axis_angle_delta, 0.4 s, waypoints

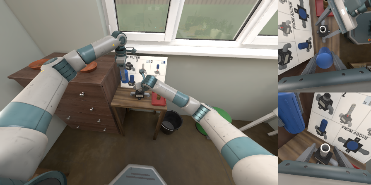R 730 51 97, 64 28 -72, 40 -92 0, 80. L 721 165 206, 0 -1 -100, -100 -6 0, 55. Camera 138 7 620, 71 5 -71, 8 -100 0

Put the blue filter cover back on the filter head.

right position: -5.8 -3.2 6.3; rotation: -0.25 0.45 -0.86 0.8; gripper: 9.7
left position: 0.0 -1.7 0.1; rotation: 0.99 -0.10 0.11 0.1; gripper: 4.6
